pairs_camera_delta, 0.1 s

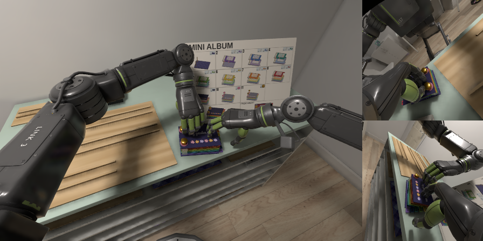R 138 59 530, -25 60 76, -92 -38 0, 68, tips 15 6 124, 23 88 125, 6 89 125, -10 40 66, -21 39 59. L 13 22 540, 2 71 70, -23 -68 69, 9, tips 8 -41 120, 22 -65 125, 4 -66 125, -12 -65 122, -28 -65 109. Base. Head 6 46. Camera 1269, 0 -70 -71

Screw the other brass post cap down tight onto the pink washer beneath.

R: position x=+2 y=+15 z=+12 rotation rx=-2.2 ry=+2.0 rz=-2.2 grip=-15 thumb thumb_x=+0 thumb_y=+0 thumb_z=+0 index index_x=+0 index_y=+0 index_z=+0 middle middle_x=+0 middle_y=-14 middle_z=+1 ring ring_x=+0 ring_y=+0 ring_z=+0 little little_x=+0 little_y=+0 little_z=+0 | L: position x=-4 y=+0 z=+5 rotation rx=+0.0 ry=-13.8 rz=-13.4 grip=+28 thumb thumb_x=+9 thumb_y=+26 thumb_z=+6 index index_x=-1 index_y=-4 index_z=+0 middle middle_x=+0 middle_y=-3 middle_z=+0 ring ring_x=+0 ring_y=-5 ring_z=+0 little little_x=+1 little_y=-6 little_z=+0 | base forward=+0 left=+0 turn_left=+0.0
